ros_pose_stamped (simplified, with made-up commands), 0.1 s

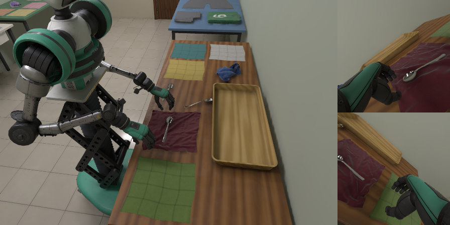R 334 -203 901, 9 1 -100, 100 0 9, 50, tips 15 14 124, 21 79 125, 4 79 125, -13 80 122, -28 81 110. L 378 121 837, 28 -13 -95, -94 14 -30, 38, tips 15 -20 125, 21 -73 125, 3 -73 126, -13 -74 122, -28 -75 110. Base. Camera 575 -858 1680, -14 74 -66, 99 15 -3
right_pose: {position: {x: 0.3344, y: -0.2028, z: 0.9013}, orientation: {x: 0.705, y: 0.708, z: 0.034, w: 0.029}}
right_gripper: {position: 0.0500}
right_thumb: {thumb_x: 0.0146, thumb_y: 0.0141, thumb_z: 0.1243}
right_index: {index_x: 0.0210, index_y: 0.0789, index_z: 0.1254}
right_middle: {middle_x: 0.0037, middle_y: 0.0792, middle_z: 0.1253}
right_ring: {ring_x: -0.0128, ring_y: 0.0802, ring_z: 0.1220}
right_little: {little_x: -0.0280, little_y: 0.0812, little_z: 0.1096}
left_pose: {position: {x: 0.3780, y: 0.1209, z: 0.8367}, orientation: {x: -0.639, y: 0.753, z: -0.142, w: 0.063}}
left_gripper: {position: 0.0376}
left_thumb: {thumb_x: 0.0150, thumb_y: -0.0203, thumb_z: 0.1247}
left_index: {index_x: 0.0212, index_y: -0.0730, index_z: 0.1255}
left_middle: {middle_x: 0.0035, middle_y: -0.0729, middle_z: 0.1255}
left_ring: {ring_x: -0.0126, ring_y: -0.0735, ring_z: 0.1216}
left_little: {little_x: -0.0277, little_y: -0.0752, little_z: 0.1095}
base: {forward: 0.0000, left: 0.0000, turn_left: 0.000}

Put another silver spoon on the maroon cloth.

right_pose: {position: {x: 0.3342, y: -0.2028, z: 0.9013}, orientation: {x: 0.705, y: 0.708, z: 0.034, w: 0.029}}
right_gripper: {position: 0.0499}
right_thumb: {thumb_x: 0.0147, thumb_y: 0.0139, thumb_z: 0.1243}
right_index: {index_x: 0.0209, index_y: 0.0782, index_z: 0.1255}
right_middle: {middle_x: 0.0037, middle_y: 0.0784, middle_z: 0.1252}
right_ring: {ring_x: -0.0128, ring_y: 0.0804, ring_z: 0.1220}
right_little: {little_x: -0.0280, little_y: 0.0813, little_z: 0.1096}
left_pose: {position: {x: 0.3756, y: 0.1598, z: 0.8362}, orientation: {x: -0.644, y: 0.753, z: -0.121, w: 0.057}}
left_gripper: {position: 0.0381}
left_thumb: {thumb_x: 0.0155, thumb_y: -0.0200, thumb_z: 0.1250}
left_index: {index_x: 0.0212, index_y: -0.0732, index_z: 0.1254}
left_middle: {middle_x: 0.0036, middle_y: -0.0723, middle_z: 0.1255}
left_ring: {ring_x: -0.0126, ring_y: -0.0738, ring_z: 0.1216}
left_little: {little_x: -0.0277, little_y: -0.0758, little_z: 0.1095}
